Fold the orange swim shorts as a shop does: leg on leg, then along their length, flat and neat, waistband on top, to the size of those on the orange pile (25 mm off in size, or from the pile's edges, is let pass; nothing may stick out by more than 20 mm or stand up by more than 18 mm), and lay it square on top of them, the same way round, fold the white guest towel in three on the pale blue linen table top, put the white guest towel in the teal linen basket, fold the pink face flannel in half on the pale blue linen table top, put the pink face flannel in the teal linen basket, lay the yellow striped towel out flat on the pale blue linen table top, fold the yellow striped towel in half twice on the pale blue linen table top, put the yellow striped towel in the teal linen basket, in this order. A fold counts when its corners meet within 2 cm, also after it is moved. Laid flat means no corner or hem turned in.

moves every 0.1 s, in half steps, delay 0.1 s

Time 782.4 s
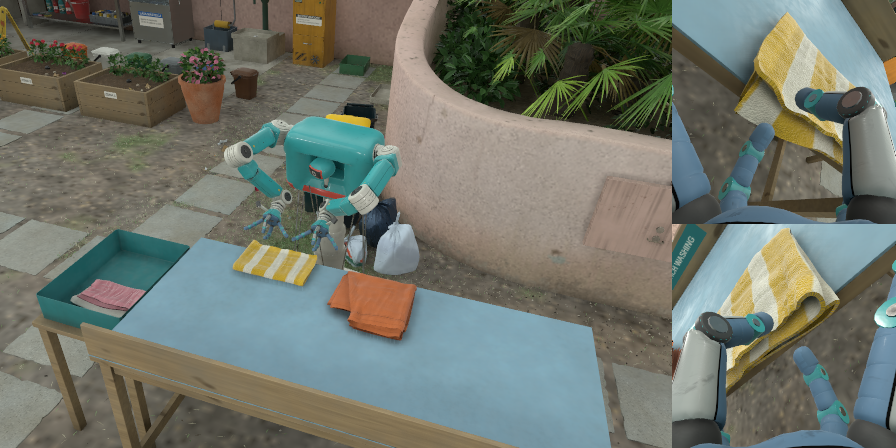C533 R441813706472531409509595530026t500480623i592500612m500520623r403500608e412741745 L496813689473531409491405471027t500521623i596500608m500480623r406500610e543756688

Lt500522503
Lt500522500
Lt500519498
Lt500514497
hold
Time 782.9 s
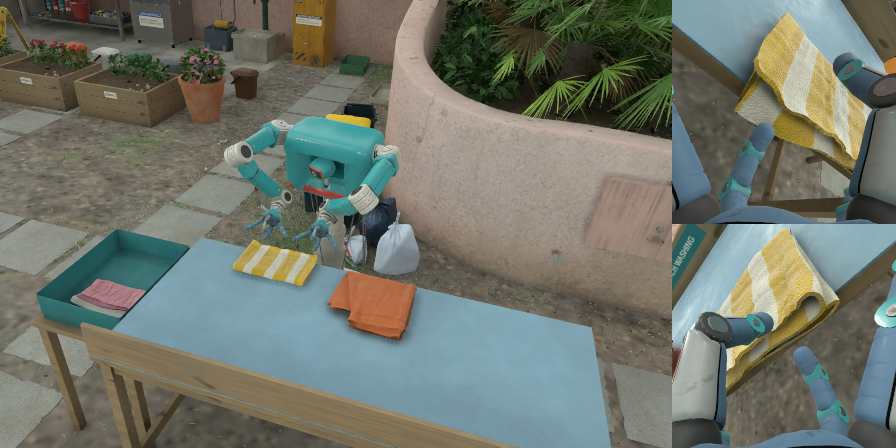C533 R441813706472531409509595530026t500480623i592500612m500520623r403500608e412741745 L496813689473531409491405471061t500555624i596500608m500480623r406500610e543756688

hold
Lt500501500
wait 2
L500502500500502500500
L500504500500504500500
L502506500500506500500
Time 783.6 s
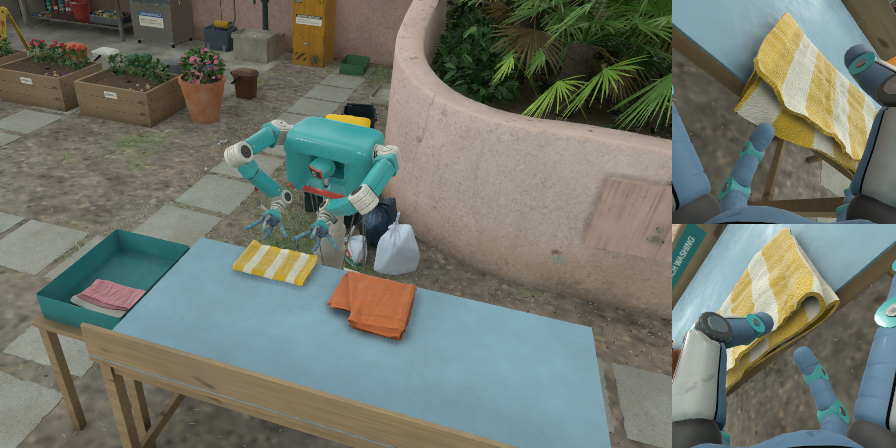C533 R441813706472531409509595530026t500480623i592500612m500520623r403500608e412741745 L496814689472531409491405470066t500560623i596500608m500480623r405500610e543756688

L502506502500508500500
L500508502500510500500
L498512502500512500500
L500514500500512500500
L500514500500512500500
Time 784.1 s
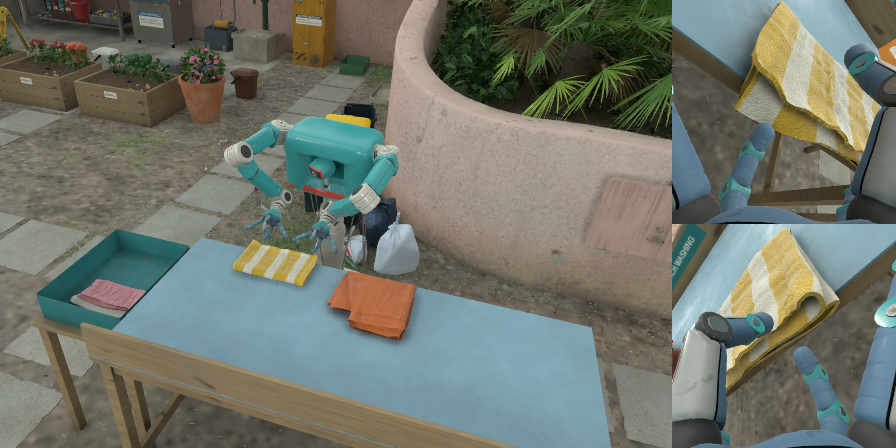C533 R441813706472531409509595530026t500480623i592500612m500520623r403500608e412741745 L496815689465531412488405471066t500560623i596500608m500480623r405500610e544755688

L498514500500512500500
L498516500500512500500
L498518498500512500500
L498518498500512500500
L498520500500510500500
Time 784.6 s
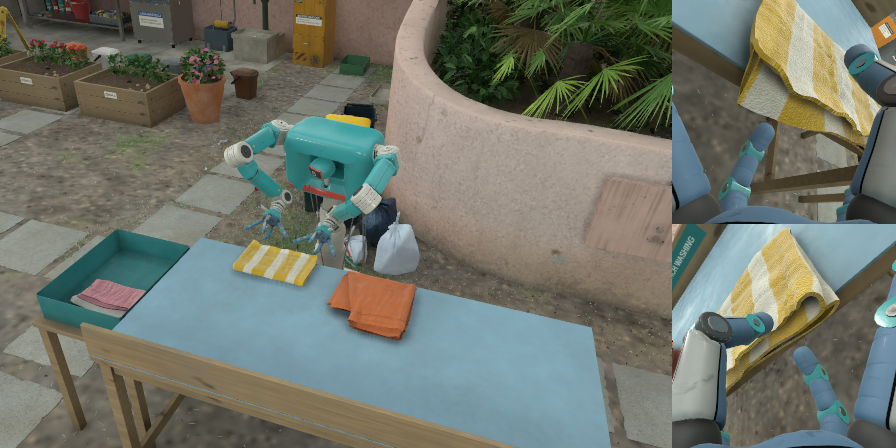C533 R441813706472531409509595530026t500480623i592500612m500520623r403500608e412741745 L495819688455531416485405473066t500560623i596500608m500480623r405500610e545754687

L496522498500508500500
L494526494
L492526488
L491520484
L493510482e498492500
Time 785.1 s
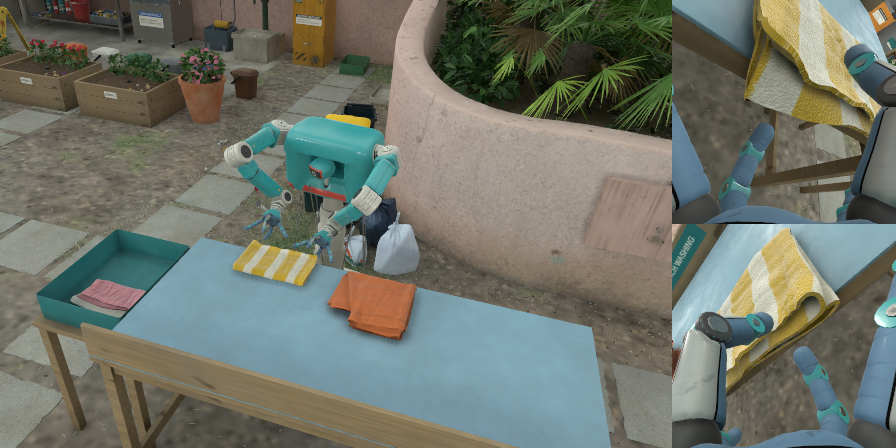C533 R441813706472531409509595530026t500480623i592500612m500520623r403500608e412741745 L494825687450531419484405473066t500560623i596500608m500480623r405500610e546757687

L495504480e500486498
L495500480e506486496
L497500482e506486496
L496500486
L498500490
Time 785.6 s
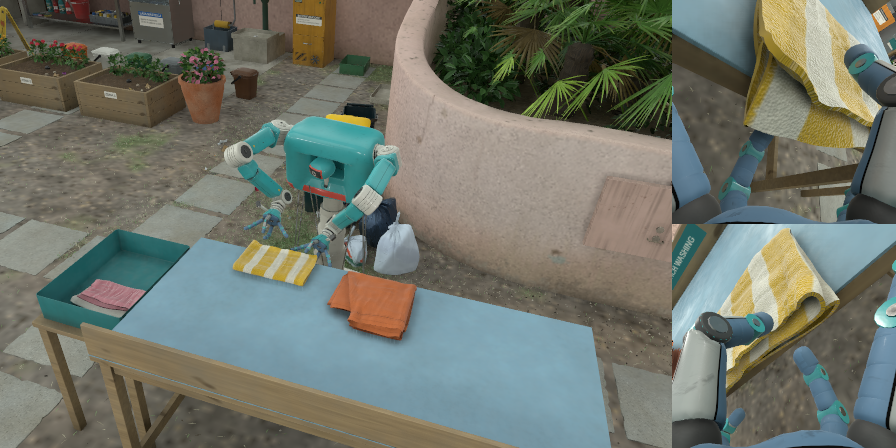C533 R441813706472531409509595530026t500480623i592500612m500520623r403500608e412741745 L492826681450531419484405473066t500560623i597500608m500480623r405500609e546755687

hold
hold
hold
L500500496
L500498496
L500494496
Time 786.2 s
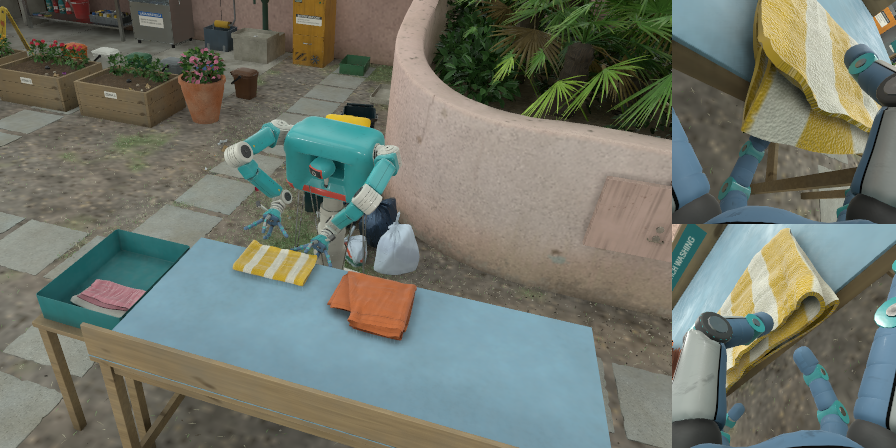C533 R441813706472531409509595530026t500480623i592500612m500520623r403500608e412741745 L492826681451531419484405473066t500560623i598500606m500480623r405500609e546755687

L502494498i498500502
L502494500
L500492502
L500492506
L502494506
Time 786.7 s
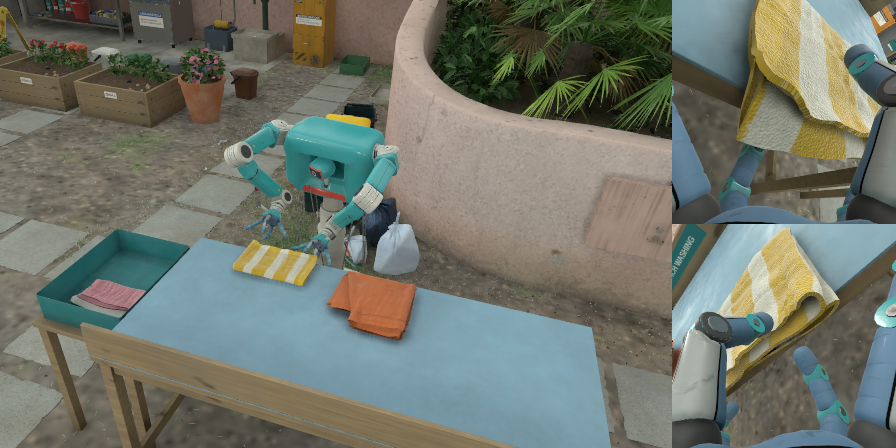C533 R441813706472531409509595530026t500480623i592500612m500520623r403500608e412741745 L492824680450531419484405473066t500560623i597500608m500480623r405500609e547753687

L502494506
L502492506
L500492506
L500492504
L502492502
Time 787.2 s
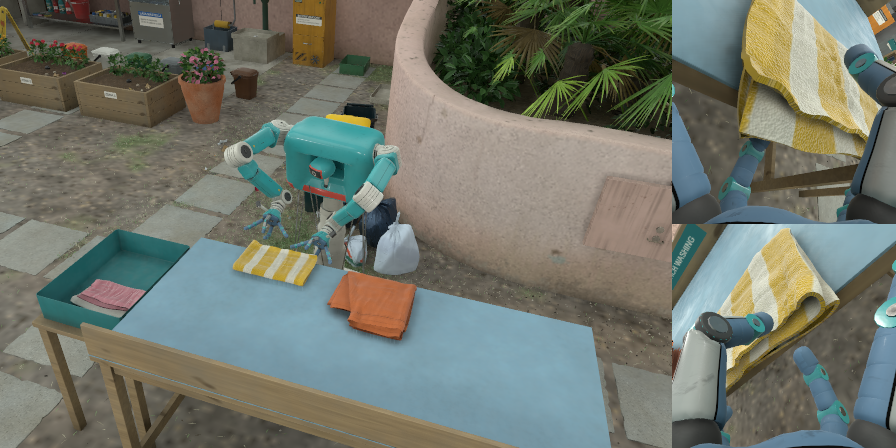C533 R441813706472531409509595530026t500480623i592500612m500520623r403500608e412741745 L492822681450531419484405473066t500560623i596500608m500480623r405500609e547752686

L502492502
L500494502
L500494502
L500494502
L500496502
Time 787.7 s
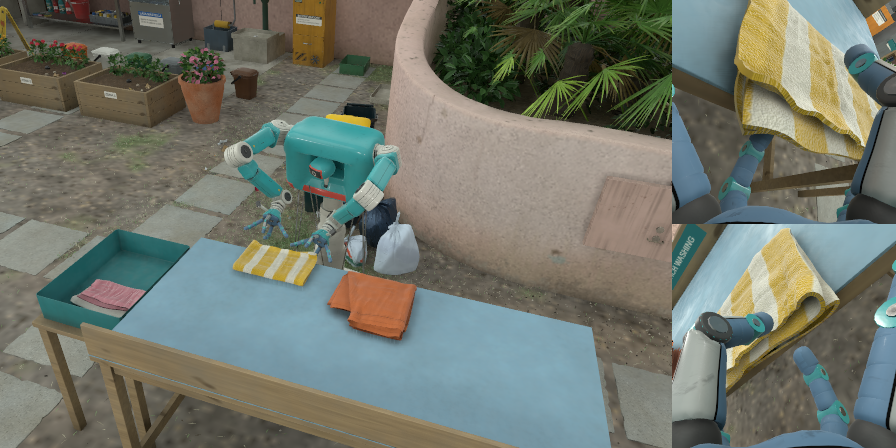C533 R441813706472531409509595530026t500480623i592500612m500520623r403500608e412741745 L492819682450531419484405473066t500560623i596500608m500480623r405500609e547750686

hold
hold
Lt500489500m500505500
Lt500476500
Lt500489504
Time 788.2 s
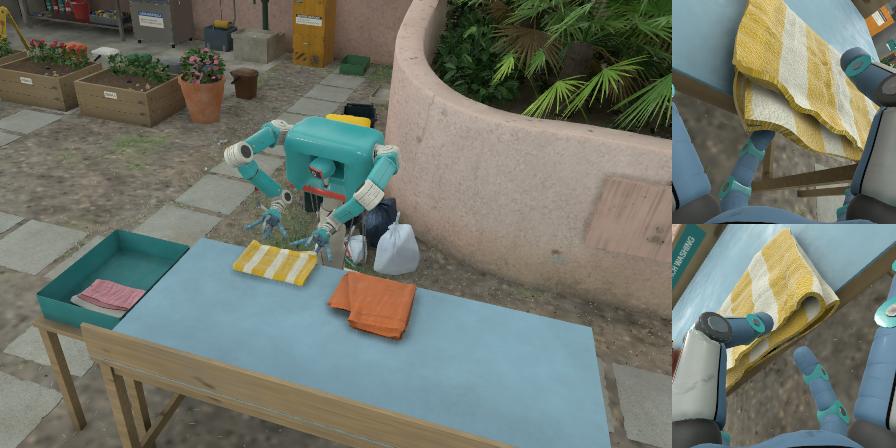C533 R441813706472531409509595530026t500480623i592500612m500520623r403500608e412741745 L492819682450531419484405473058t500553623i596500608m500482623r405500609e547749686

Lt500484501
Lt500481498m500501500
Lt500478496
Lt500481496
Lt500484496
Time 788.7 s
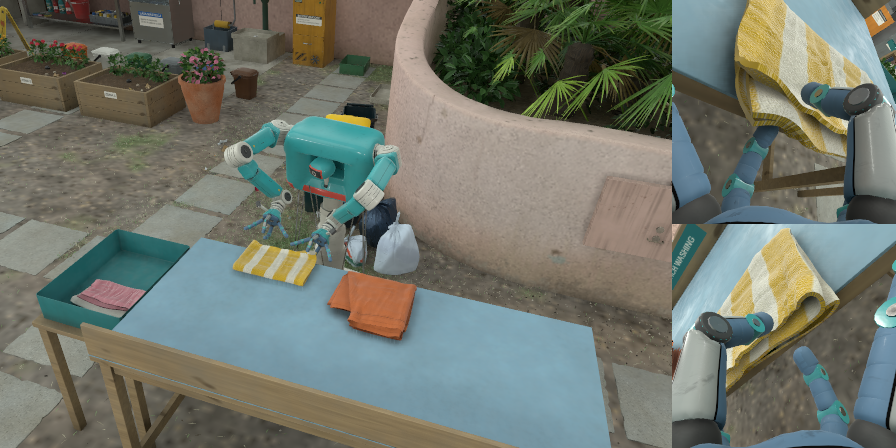C533 R441813706472531409509595530026t500480623i592500612m500520623r403500608e412741745 L492819682450531419484405473025t500523623i596500608m500485623r405500609e547749686

Lt500485495
Lt500485494
Lt500485493
Lt500486493
Lt500486492
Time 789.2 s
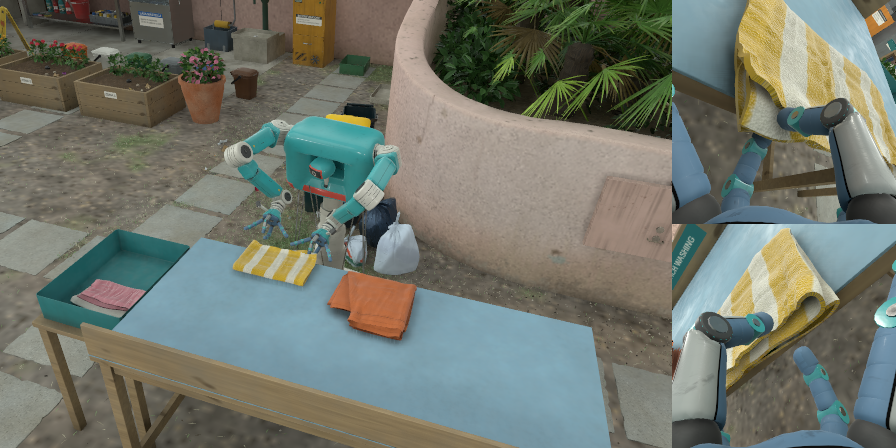C533 R441813706472531409509595530026t500480623i592500612m500520623r403500608e412741745 L492819682450531419484405473005t500501616i596500608m500482624r405500609e547749686

Lt500488492
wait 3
Lt500496496
hold
hold
L500502498
hold
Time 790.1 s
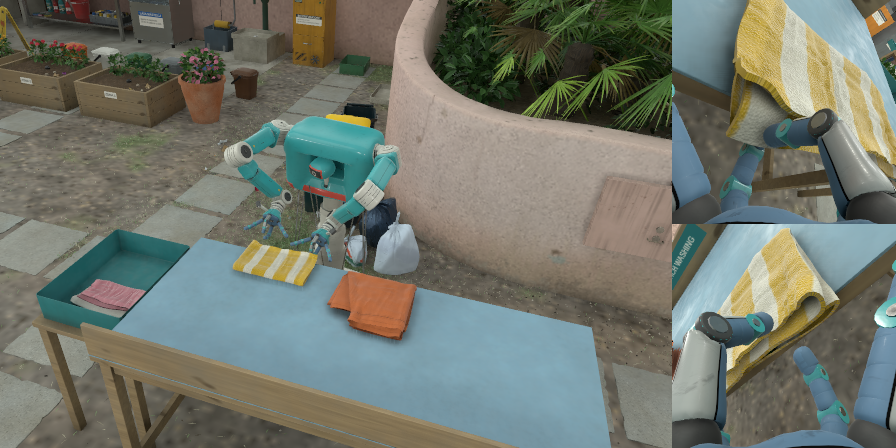C533 R441813706472531409509595530026t500480623i592500612m500520623r403500608e412741745 L492819682450531419484405473000t500490609i596500608m500478625r405500609e547749686

L500500498
L500500496
L500502496
L500502496
hold
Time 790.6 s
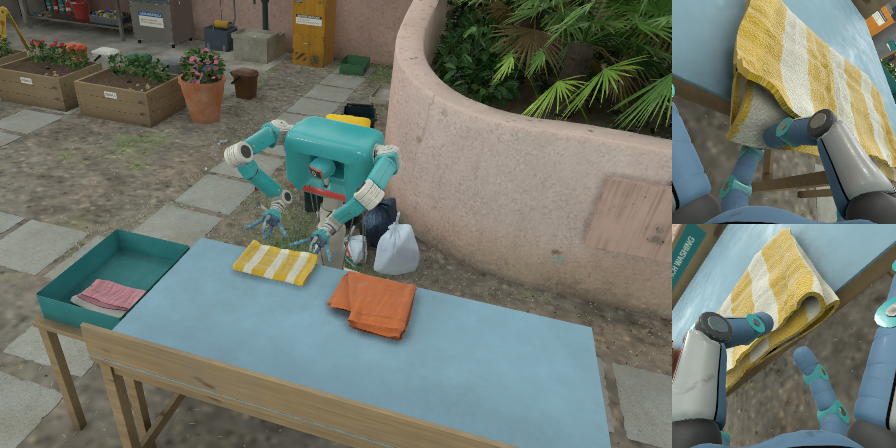C533 R441813706472531409509595530026t500480623i592500612m500520623r403500608e412741745 L492819680450531419484405473000t500489609i596500608m500478625r405500609e548749686

L500500498
L500502496
L500502496
L500502498
L500502498
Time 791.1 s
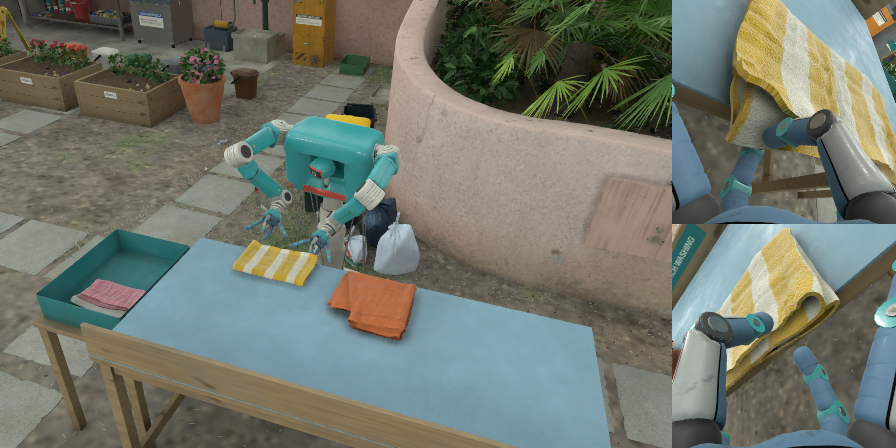C533 R441813706472531409509595530026t500480623i592500612m500520623r403500608e412741745 L492819679450531419483405473000t500489609i596500608m500478625r405500609e548749686

L500500498
L500500498
hold
hold
hold
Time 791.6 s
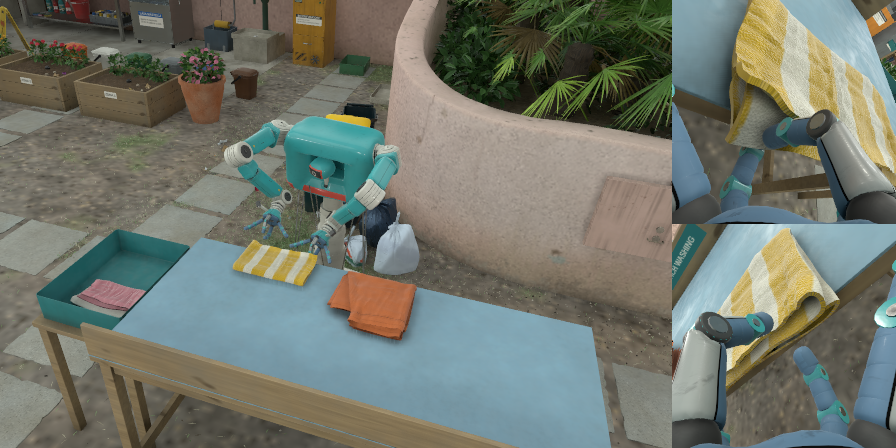C533 R441813706472531409509595530026t500480623i592500612m500520623r403500608e412741745 L491819679450531419483405473000t500489609i596500608m500478625r405500609e548748686

hold
L500502500502500500500
L500500500506500498500
L500498500508500494500
L500498500510500492500
L500498500514500492500
L500498498516500491500
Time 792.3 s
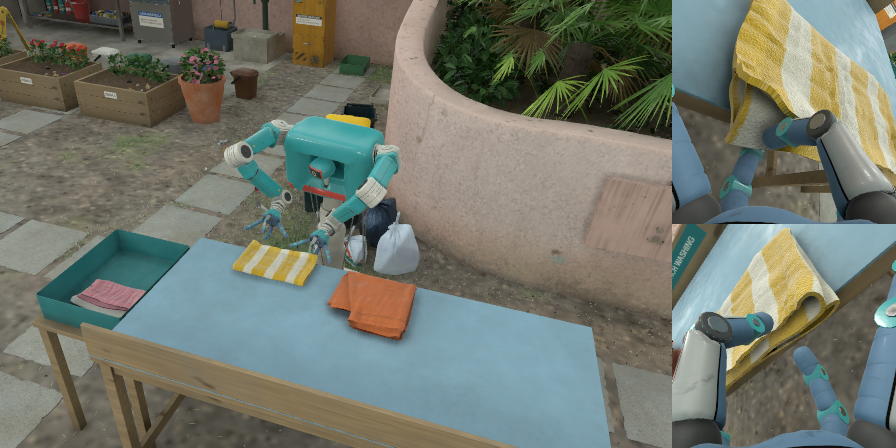C533 R441813706472531409509595530026t500480623i592500612m500520623r403500608e412741745 L491819678452538421480407468000t500489608i596500608m500478625r405500609e550745685

L498498498514500492500
L498500498514500492500e504464500
L498498498516500491500
L500498498516500491500
L500498498514500492500
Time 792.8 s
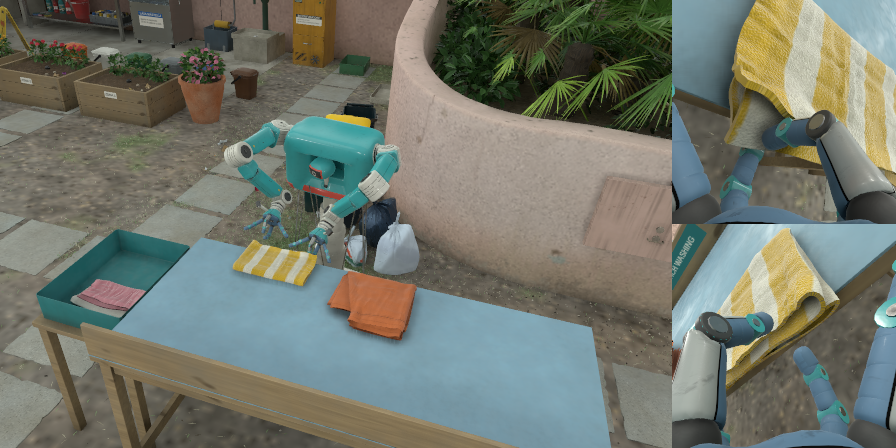C533 R441813706472531409509595530026t500480623i592500612m500520623r403500608e412741745 L491818678455552428473415455000t500488608i596500608m500478625r405500609e552738685

L500500496514500492500
L498500496514500492500
L498500498514500492500
L498500496514500492500
L498500496514500492500
